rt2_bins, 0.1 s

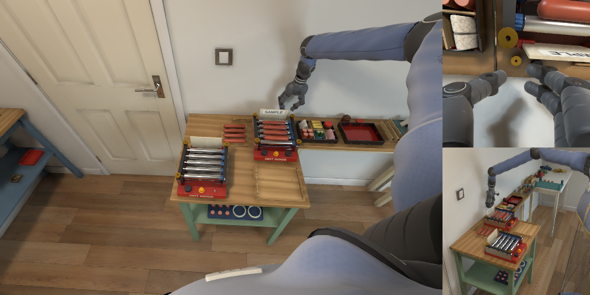R 851 -684 115, 8 3 -100, 36 93 5, 28, tips 0 -26 177, 15 24 178, -15 24 178. Base. Head -19 51. Camera 131 -36 866, 59 -20 -78, -33 -94 0

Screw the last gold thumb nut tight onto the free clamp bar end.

0 127 128 127 128 128 128 209 128 128 128 128 128 128 128 128 128 128 128 128 128 128
